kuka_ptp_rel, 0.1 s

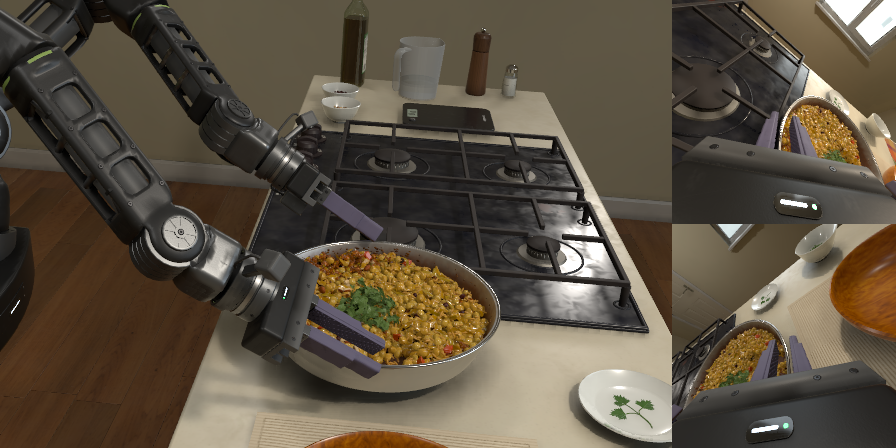R joints -60 49 -64 115 143 25 78, 682 -114 90, 84 13 -54, -10 -92 -37, 21. L joints 50 35 56 119 43 -32 123, 670 209 89, 84 -7 -53, 16 -91 38, 22. Torso joints 569. Camera 676 -875 624, -5 90 -44, 100 8 6

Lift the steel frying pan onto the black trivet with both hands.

R: PTP_REL {A1 -1.19, A2 -3.73, A3 -1.03, A4 1.00, A5 -2.58, A6 -1.76, A7 -0.24}
R: GRIP(43.2)
L: PTP_REL {A1 1.69, A2 -3.85, A3 0.89, A4 0.69, A5 2.58, A6 2.79, A7 -0.50}
L: GRIP(43.5)
